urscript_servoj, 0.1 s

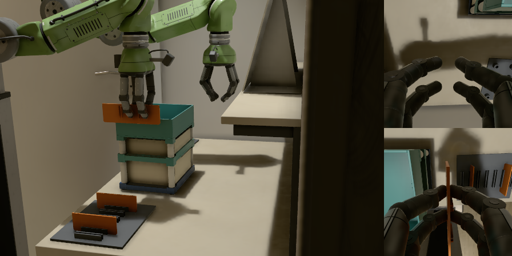R joints -21 -29 80 61 120 145 -126, 429 -76 223, 1 -3 -100, -4 -100 3, 0, tips 18 -6 146, 18 6 146, -18 6 145, -18 -6 146. L joints 3 7 54 46 128 137 121, 568 226 210, 0 0 -100, -100 7 0, 15, tips 19 16 146, 18 -15 146, -18 -16 146, -18 16 146. Torso joints 818. Base. Camera 794 -1053 447, -23 94 -25, 97 23 -2
servoj([-0.3597, -0.5090, 1.3899, 1.0592, 2.0945, 2.5335, -2.1992]) # right
rq_move(255) # right
set_thumb([0.018, -0.006, 0.146]) # right
set_index([0.018, 0.006, 0.146]) # right
set_middle([-0.018, 0.006, 0.145]) # right
set_ring([-0.018, -0.006, 0.146]) # right
servoj([0.0578, 0.1243, 0.9344, 0.8115, 2.2410, 2.3849, 2.1093]) # left
rq_move(225) # left
set_thumb([0.019, 0.016, 0.146]) # left
set_index([0.018, -0.015, 0.146]) # left
set_middle([-0.018, -0.016, 0.146]) # left
set_ring([-0.018, 0.016, 0.146]) # left
set_torso([0.818])
set_base([0.000, 0.000, 0.0000])

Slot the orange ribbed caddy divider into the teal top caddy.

servoj([-0.4683, -0.3847, 1.4089, 0.9426, 2.0399, 2.6052, -2.1483]) # right
set_thumb([0.018, 0.020, 0.130]) # right
set_index([0.018, -0.030, 0.120]) # right
set_middle([-0.018, -0.029, 0.121]) # right
set_ring([-0.018, 0.030, 0.121]) # right
servoj([0.0585, 0.1229, 0.9355, 0.8124, 2.2416, 2.3855, 2.1084]) # left
rq_move(224) # left
set_middle([-0.018, -0.016, 0.147]) # left
set_ring([-0.018, 0.015, 0.146]) # left
set_base([0.000, 0.000, -0.0001])
